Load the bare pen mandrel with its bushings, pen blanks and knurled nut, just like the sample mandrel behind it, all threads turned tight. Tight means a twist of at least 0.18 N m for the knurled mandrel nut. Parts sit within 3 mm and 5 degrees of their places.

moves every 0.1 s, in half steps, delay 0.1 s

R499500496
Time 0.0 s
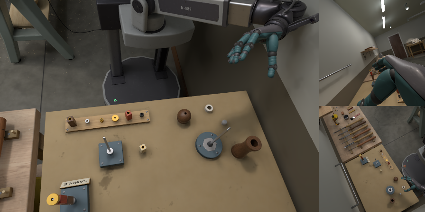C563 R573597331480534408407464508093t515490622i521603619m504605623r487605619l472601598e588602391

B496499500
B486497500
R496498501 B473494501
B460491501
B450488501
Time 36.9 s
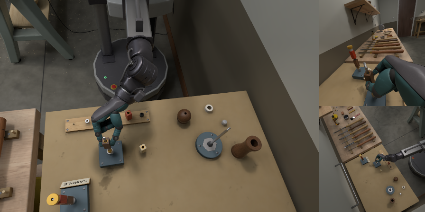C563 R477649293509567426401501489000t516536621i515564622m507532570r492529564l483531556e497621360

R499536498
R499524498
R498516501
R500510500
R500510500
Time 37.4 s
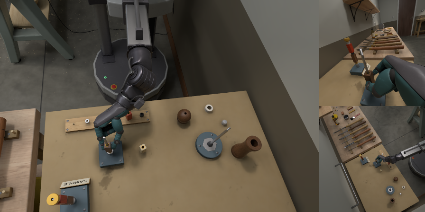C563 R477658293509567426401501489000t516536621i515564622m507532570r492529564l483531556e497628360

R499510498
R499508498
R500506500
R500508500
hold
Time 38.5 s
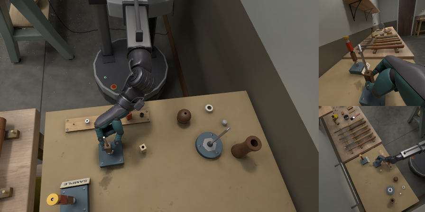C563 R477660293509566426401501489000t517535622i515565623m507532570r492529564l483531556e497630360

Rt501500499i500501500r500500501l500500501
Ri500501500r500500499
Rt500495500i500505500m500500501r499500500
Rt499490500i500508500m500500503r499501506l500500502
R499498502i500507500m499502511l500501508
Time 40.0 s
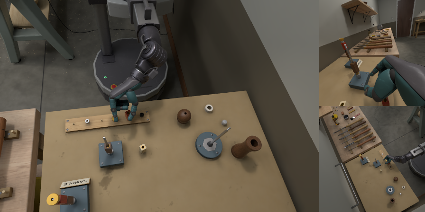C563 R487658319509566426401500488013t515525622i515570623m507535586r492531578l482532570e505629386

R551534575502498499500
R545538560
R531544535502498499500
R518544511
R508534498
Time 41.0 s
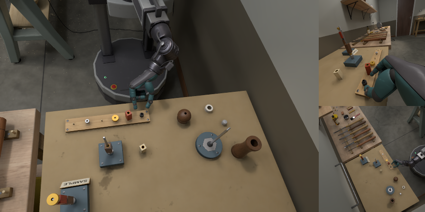C563 R501672336510567426401500486014t515525622i515570623m507537587r492531578l482532570e515640403

R502508491
R501514483
R502518479
R502518479
R503514482
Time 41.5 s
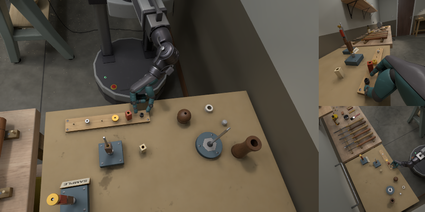C563 R501675332510567427401500486014t515525622i515570623m507537587r492531578l482532570e515642400

R500510487
R500508492
hold
hold
R499500498
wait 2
R499500498
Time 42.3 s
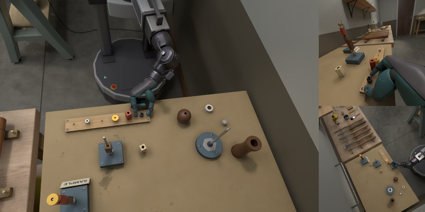C563 R502677330510567427401500486014t515525622i515570623m507537587r492531578l482532570e516644397

hold
R501500498
hold
R499500498
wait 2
Rt500503501i500496500
Rt500504500i500494499
Rt500504500
Rt500505500i500496500
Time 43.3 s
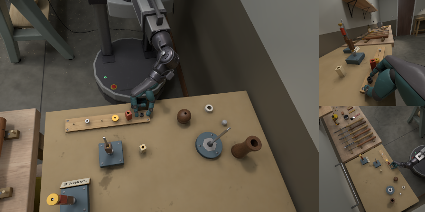C563 R502677330510567427401500486010t515527622i515567623m507537587r492531578l482532570e516644397

Rt500504500i500500501
Rt500504500
Rt500504500i500498500
Rt500504500i501496499
Rt500504500i501495499
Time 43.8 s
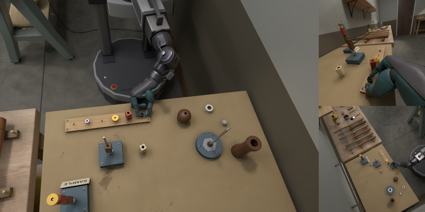C563 R502677330510567427401500486003t515532622i515565623m507537587r492531578l482532570e516644397

Rt500504500
Rt500502499i499502501m500499500
Rt501507497i500498500m500498497r500500497l501500498
Rt501508496i501495499m500498496r500499496l502499496
Rt500507497i501491498m500498496r500499496
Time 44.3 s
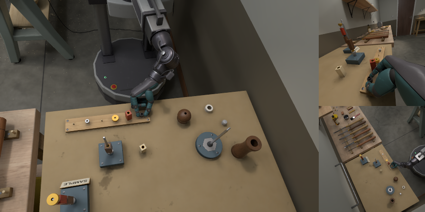C563 R502677330510567427401500486000t515536622i515564622m507536586r492531578l482532570e516644397

R499496498t500506498i501490498m500498496r500499496l502499496
R499490498m500498496r500499496l501499496
R498476499i501492498m500499496r500499496
R498460499t501508498m500499496r500499496l501499496
R496442495m500499496r500499496l501500496
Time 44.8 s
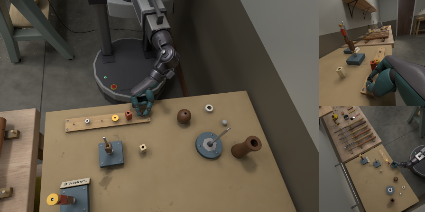C563 R502674330510567427401500486000t515536621i516562622m507533580r492529572l483530563e516642397

R492426486m500499496r500499496
R486414479m500499496r500499496
R482404476m500499496r500499496l500500498
R482398474
R481396472m500500497r500500497l500501499
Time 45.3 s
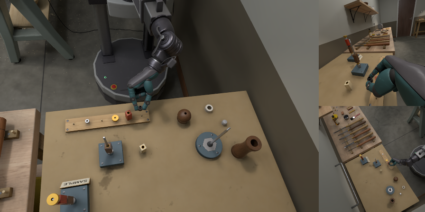C563 R499654327510567427401500486000t515536622i516562622m507532574r492528567l484530558e514625394

R477402465
R469408453
R459424439498500501500m500501498r500501498
R451442425
R446466418
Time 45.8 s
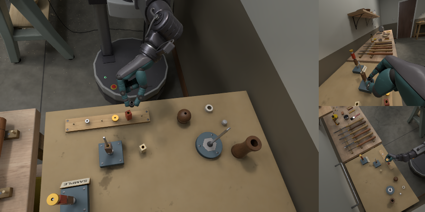C563 R492629316511567427401500486000t515536622i516562622m507532571r492528565l483531557e509604383

R447486420
R451500427
R460506441
R470508457
R481506472
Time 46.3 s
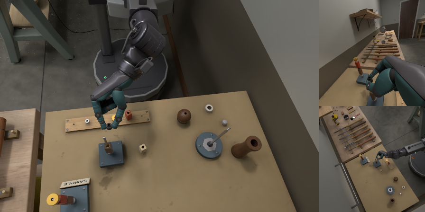C563 R479625296511567427401500486000t515536622i516562622m507533570r492529565l483531557e498600364

R489502484
hold
hold
hold
hold
R499502498
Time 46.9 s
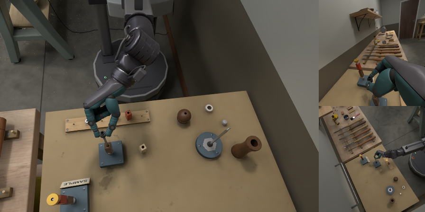C563 R477626292510567426401500486000t515536622i516562622m507533570r492529565l483531557e496601360

R499504498
R500508500
R500510500
R500510500
R498508499
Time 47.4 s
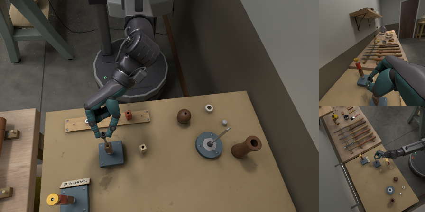C563 R477627292510567426401500486000t515536622i516562622m507533570r492529565l483531557e496602360

R498508499
R499508498
R500508500
R500508500
R499510498
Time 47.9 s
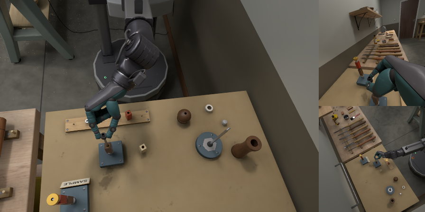C563 R477629293510567426401500486000t515536622i516562622m507533570r492529565l483531557e496604360

R499510498
R500512500
R500512500
R499512498
R499500498
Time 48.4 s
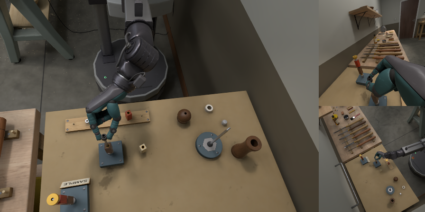C563 R477632293510567426401500486000t516536622i516562622m507533570r492529565l483531557e496606361

hold
hold
hold
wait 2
Rt502507498i501493499
R500498500t501503499i501497499
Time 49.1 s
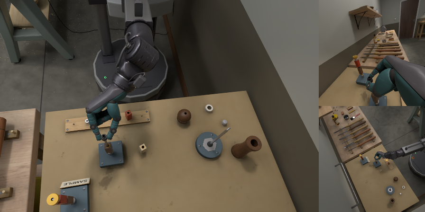C563 R477632292510567426401500486000t515536622i516562622m507533570r492529565l483531557e496606360

R500496500t500499500i500500499r500500501
R499494498t499500500r500500501
R498490499r500500499
R498486501r500500499
R498486501
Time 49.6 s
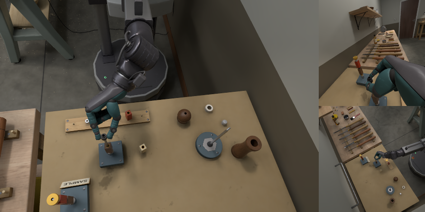C563 R477630292510567426401500486000t515535622i516563622m507533570r492529565l483531557e496605360

R498490499
R498494499
Ri500499499
Rt501502499
hold
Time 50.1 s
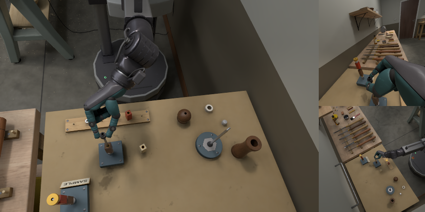C563 R476628293510567426401500486000t514535622i516563622m507533570r493529565l483531557e496603360

Rt501503499
Rt501504499i500503501m499503516r499502512l499501513
R502500499t501508497i501498500m500502513r499502509l500500510
Ri501496499m500501505r499501502l500500504
R502502499i501493499m500499496r500499496l501500496
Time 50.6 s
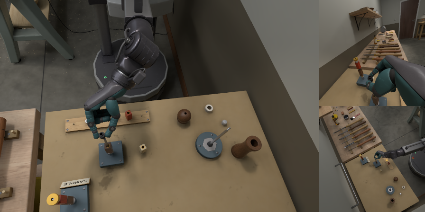C563 R477628293510567426401500486000t516538621i516566622m507534582r492530574l483531566e496603360

R499504498t500504499r500499496l501500496
R499506498m500499496r500499496l501500496
R498508499m500499496r500499496l501500496
R500508500t500506499m500499496r500499496
R500508500i500494499m500499496r500500496l501500497
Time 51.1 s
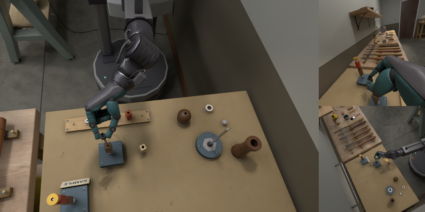C563 R477629293510567426401500486000t515537621i516564622m507533575r492529568l483531559e496604360

R499510498
R498512499t500507498i500493499m500500497r500500497l500500499
R499512498t500510497i501491498r500500497
R500510500
R500512500
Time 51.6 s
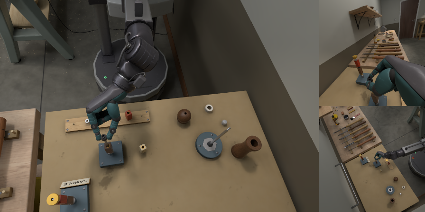C563 R477632292510567426401500486000t515538622i516563622m507532570r492528565l483531556e496606361

R499500498
hold
hold
hold
hold
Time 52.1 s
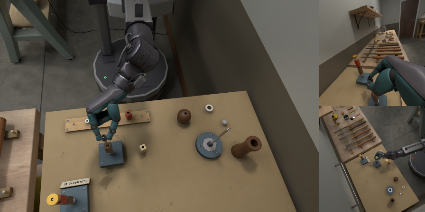C563 R477632292510567426401500486000t514538622i516564622m507532570r492528564l483531556e497606360

hold
hold
R498500501t501505499i501496500r500500499
Rt500499500i500501500r500500501
Rr499500500
Rr500500499
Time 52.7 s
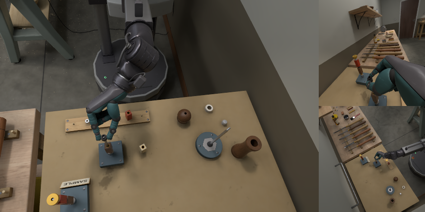C563 R477632293510567426401500486000t514537623i516565623m507532570r492528565l483531556e496606361

Rt500499500i500501500r500500499
Rt500499500i500502500
Rt500497500i500503500
hold
Rt501496500m500500503r500500503l500500502
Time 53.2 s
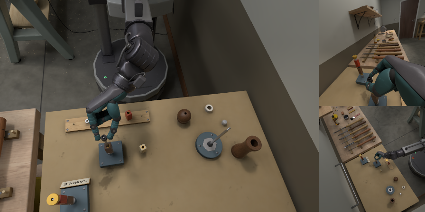C563 R477632293510567426401500486000t514534623i516567623m507532570r492528565l483531556e496606361

Rt501494499i500502500m500502511r499501506l500500508
R499500498m500502508l500500507
R499498498i499500500r499502509l499501510
R499494498t500499500m500501506
R498488501i499498500m500501506r500502505
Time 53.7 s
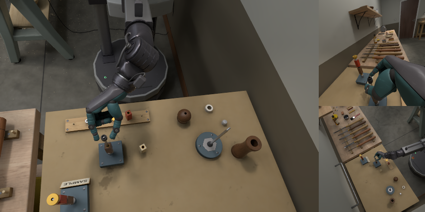C563 R477632292510567426401500486008t515528622i515569623m507534579r491530574l482531565e496606361

R498484501i500498500m499502507
R498484499m499501503r500501502l500501502
R498488499m500501502r500500501l500501503
Rm500501501
Rm500501501
